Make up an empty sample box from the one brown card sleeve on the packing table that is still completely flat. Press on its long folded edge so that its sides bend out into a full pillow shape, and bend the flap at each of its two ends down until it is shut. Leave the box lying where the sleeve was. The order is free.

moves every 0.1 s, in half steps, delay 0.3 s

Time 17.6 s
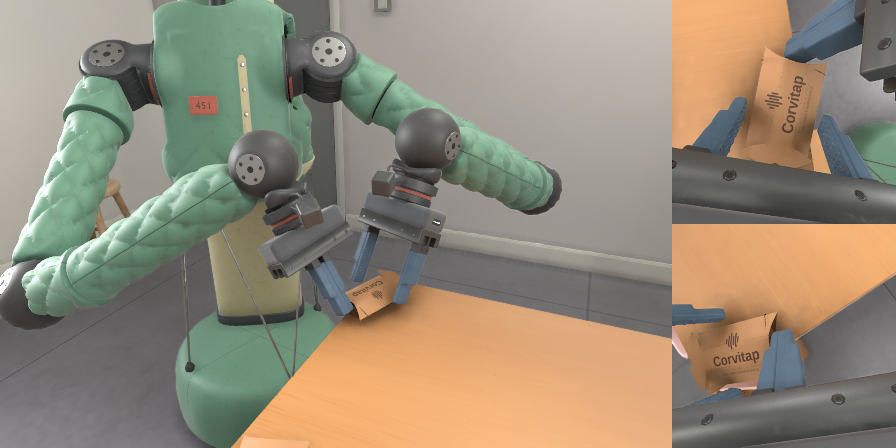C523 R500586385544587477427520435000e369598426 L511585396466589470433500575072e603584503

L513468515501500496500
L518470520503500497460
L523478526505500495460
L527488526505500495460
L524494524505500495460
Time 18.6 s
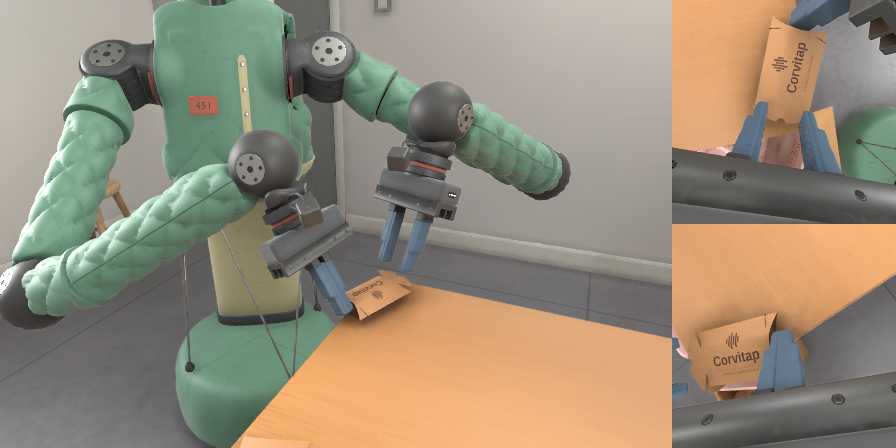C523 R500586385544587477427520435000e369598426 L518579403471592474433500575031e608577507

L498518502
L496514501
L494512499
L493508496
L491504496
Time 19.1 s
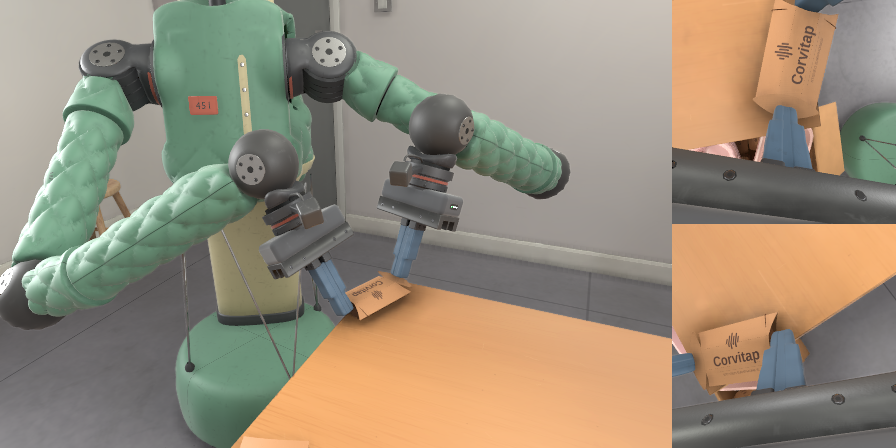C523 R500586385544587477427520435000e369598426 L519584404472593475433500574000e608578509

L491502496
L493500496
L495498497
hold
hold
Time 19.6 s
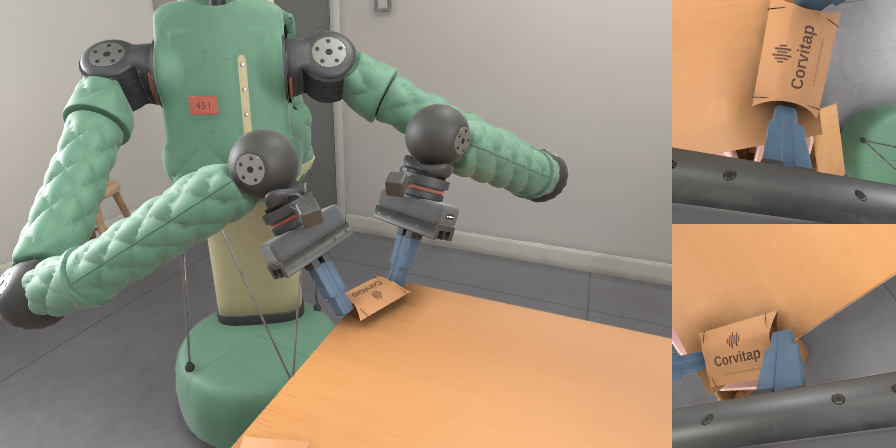C523 R500586385544587477427520435000e369598426 L518587403472593475433500575000e607579508

hold
R496492499 L503490505
R491484496 L506484510
R484468497 L510468512
R480454500 L511454515
R479436504 L511434515
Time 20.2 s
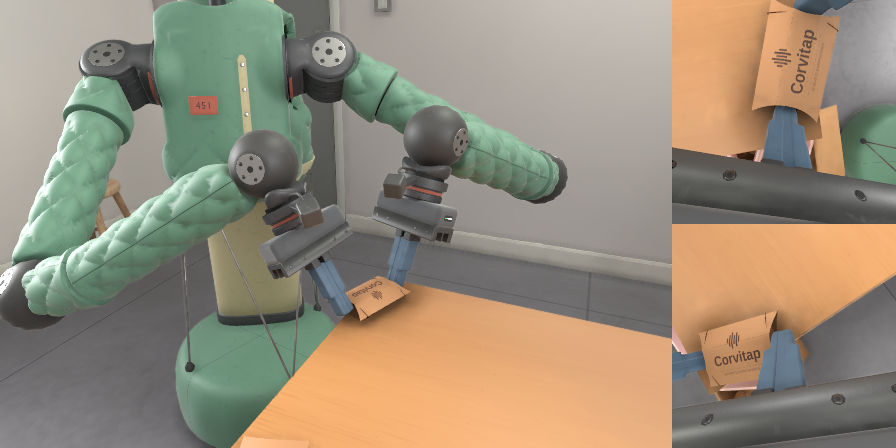C523 R500586385544587477427520435000e369598426 L518587403472593475433500575000e607579508

R478424505500500500540 L513422515500500498540
R478416507500500500540 L512414513500500498540
R480420508500500500540e510468482 L512418511500500500540
R482424506500500500540 L508424510500500500540
R488442508500500500540 L506440510500500500540
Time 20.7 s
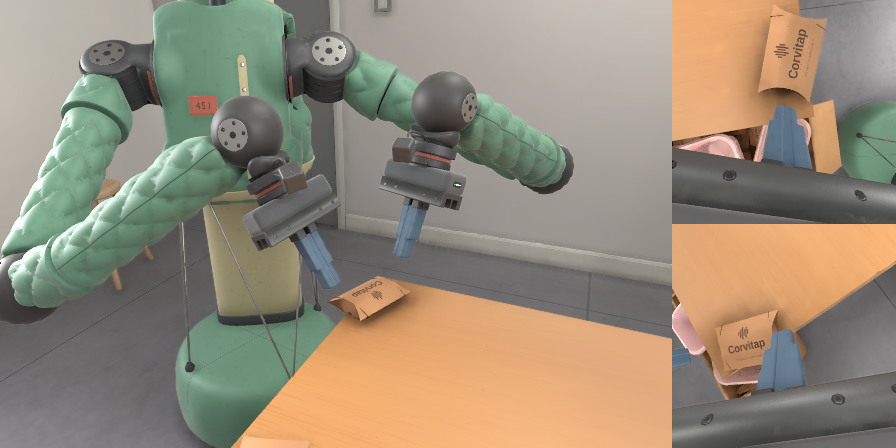C523 R496573385544587477427520435000e367592422 L521574406472593475433500574000e610573508

R490458506500500500540e501474486 L503458507500502500540
R493470505500500500530e493474486 L502470502500500500530
R495484503e494482490 L498486502500500500500
hold
hold
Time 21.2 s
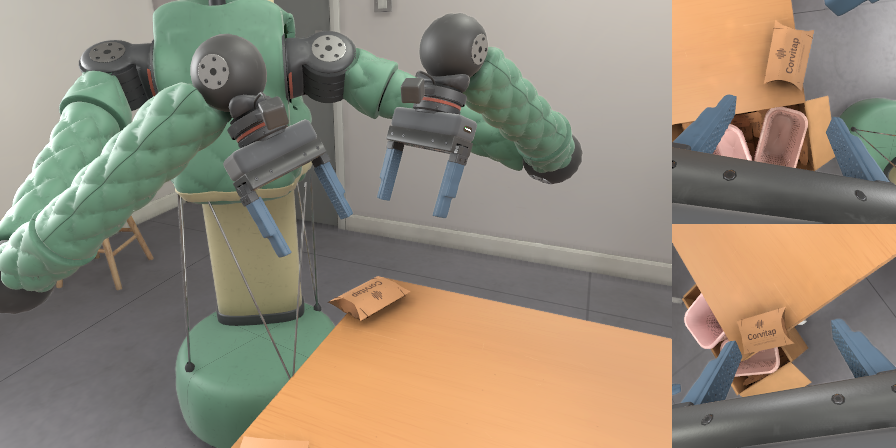C523 R492558386544587477427520435100e368584417 L524558408472593475433500575101e611567504

L500496502
hold
hold
hold
hold
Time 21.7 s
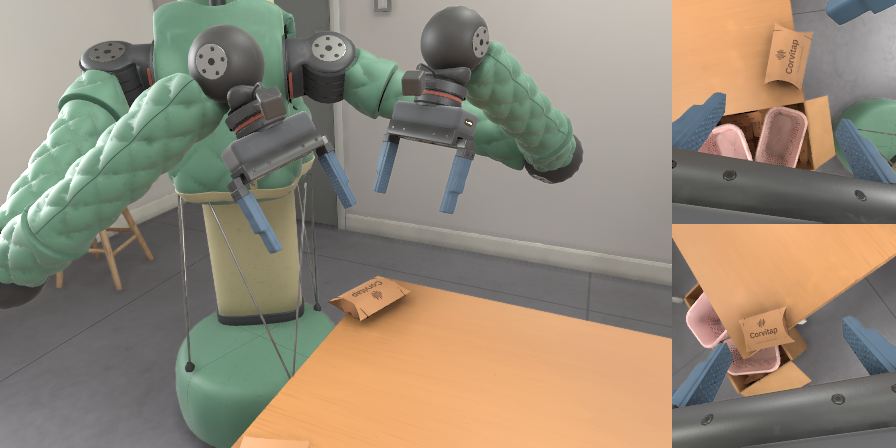C523 R492556387544587477427520435110e367581416 L524557408472593475433500575110e611566503

hold
hold
hold
hold
hold
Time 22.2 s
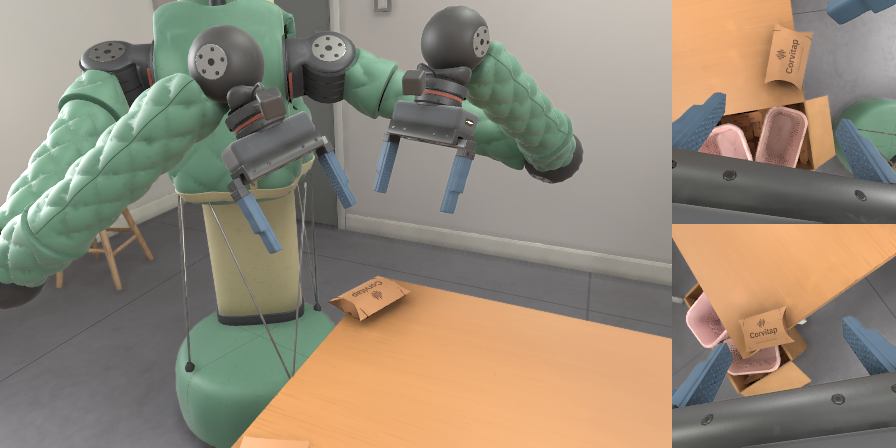C523 R492556387544587477427520435110e367581416 L524556408472593475433500575110e611566503

done
